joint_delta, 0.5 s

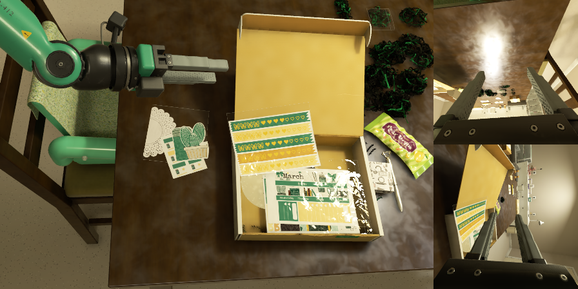R joints 30 -2 54 -73 42 155, 385 -244 992, 93 20 -31, 34 -16 93, 36. L joints 0 -30 109 0 -46 1, 229 199 980, 54 0 -84, 0 100 0, 80. Torso joints 628. Camera 312 -646 1514, 12 45 -88, 99 -7 10

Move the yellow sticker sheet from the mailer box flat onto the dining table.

R500517455530508459500 L500505480500516500500 T477
